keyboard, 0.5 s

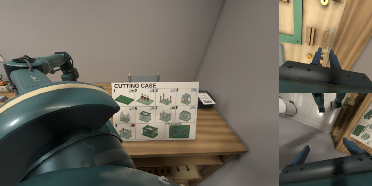R 315 156 -4, 0 100 0, -61 0 80, 110. L -437 424 594, -1 100 0, -4 0 100, 26. Base. Head 53 38. Camera 539, 0 62 78, 100 0 0

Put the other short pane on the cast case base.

L> w1 x26
